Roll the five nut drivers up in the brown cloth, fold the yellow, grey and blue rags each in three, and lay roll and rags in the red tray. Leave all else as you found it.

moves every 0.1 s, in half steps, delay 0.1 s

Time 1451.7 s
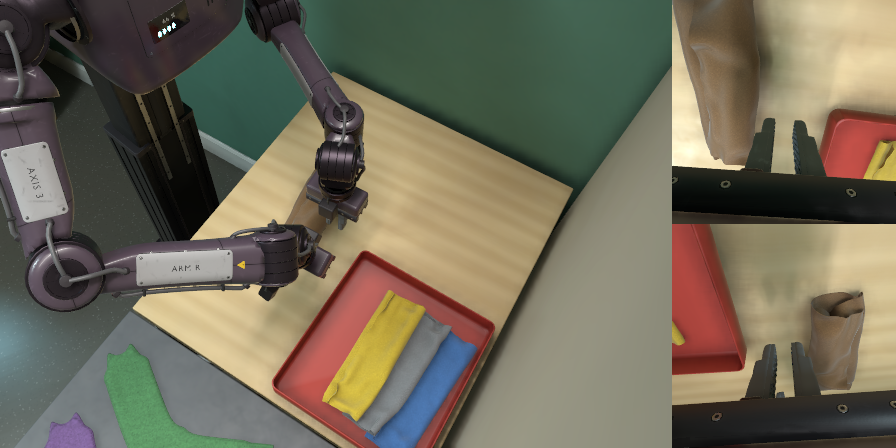C561 R495767379518592533414499550014e415680334 L507768399501600500587499451017e474703481

R504498474500502498497 L506498472500502500497
R504498474 L506498474
R504500474500502500497 L504498474500500500497
R506498474e512488492 L504498474
R506498474 L506498474500502500497
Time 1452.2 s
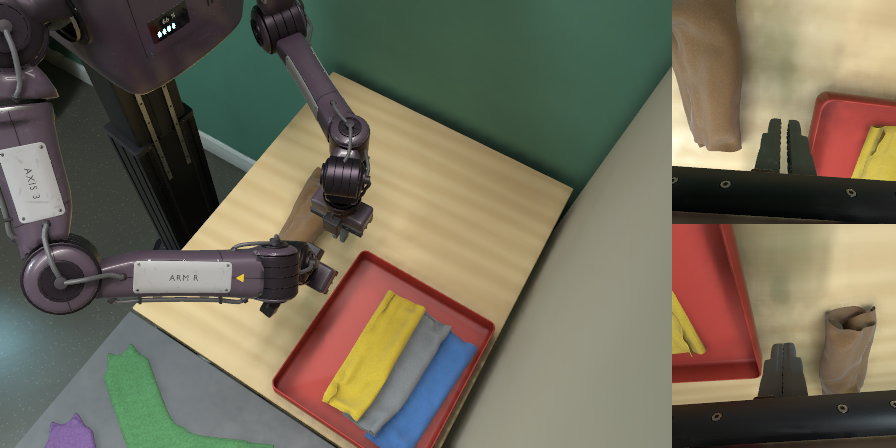C561 R496767371519593533414500551000e415678332 L508768391500600500586500449006e477704473

R506500474 L506498474
R504500476 L506498474
R504498476500502500500 L506498474
R504498474 L506498474
R504498474 L506498476498502500500
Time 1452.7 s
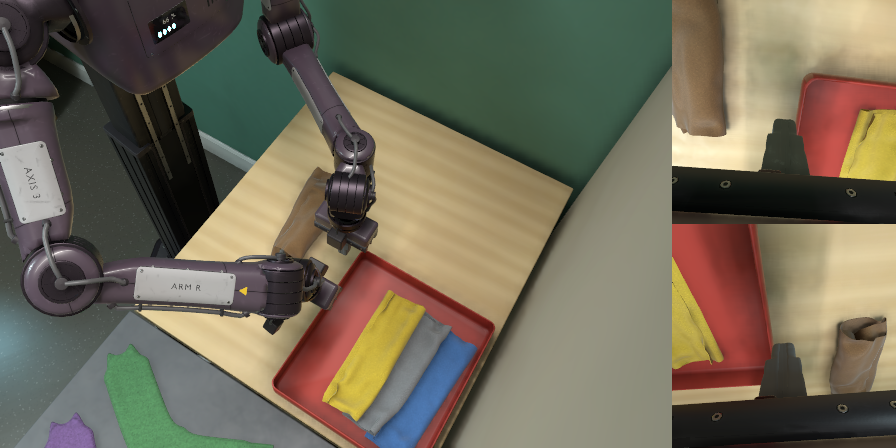C561 R498767364519592533415500552000e416676331 L510767384500600500586500449000e481703466

R506498476 L506498476
R504498476 L506498474
R504498476500502500500 L506500476
R504500476 L506498476500502498500
R506498478 L504498476
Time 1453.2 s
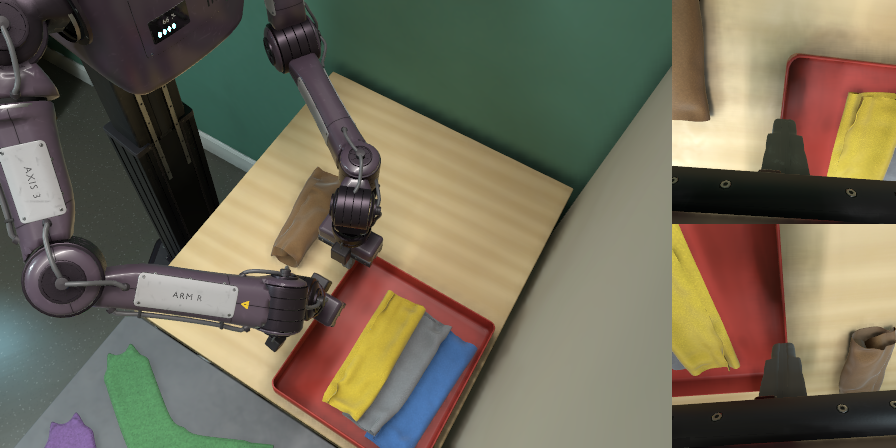C561 R500767356520592533415499553000e418674330 L512768376500600500585500448000e484702460

R506498478 L504498476
R504498478498502500500 L506498478
R504498478 L506498480
R504498478 L506498480
R506498480 L506498478498502500500
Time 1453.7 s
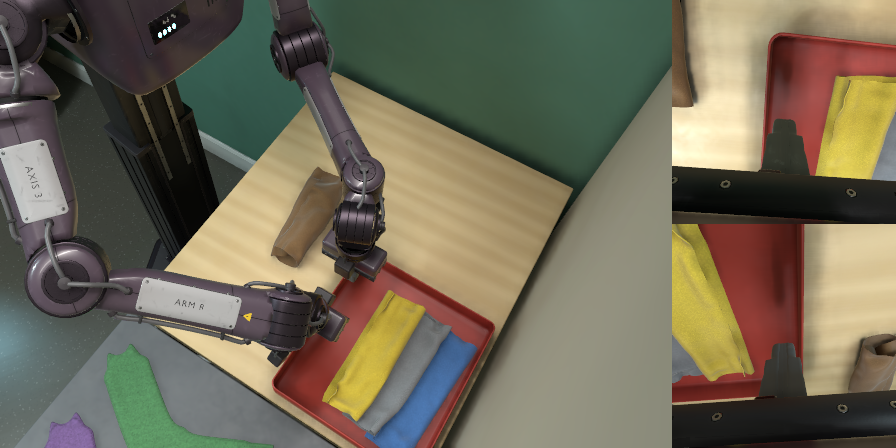C561 R501767349520593532416500554000e419673329 L514768369501600500585499447000e488700453

R506498480500502500500 L506498480
R504500482 L506498482
R504502482 L506502482
R504508482 L506508480500502500500
R506514482 L506514482
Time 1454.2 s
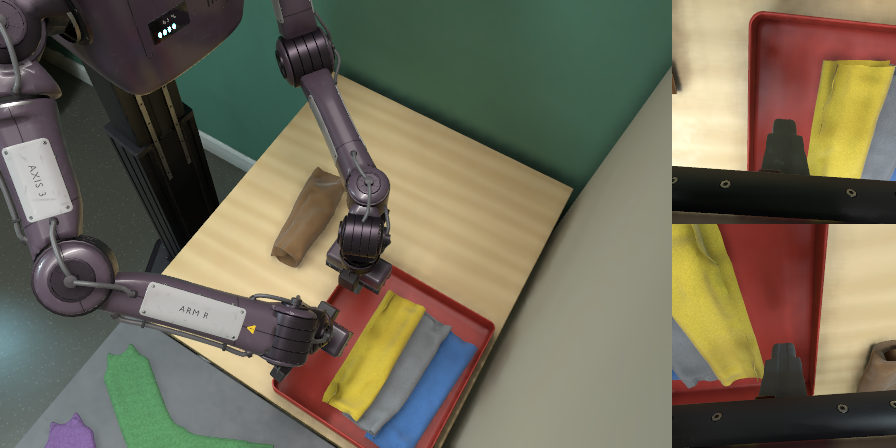C561 R503768343520593532416499554000e422672329 L516768363501600500584499446000e491698448

R504520488 L504518488
R502522496 L502522496
R498522500 L500524500
R498522502 L500522502
R498524504 L500522504
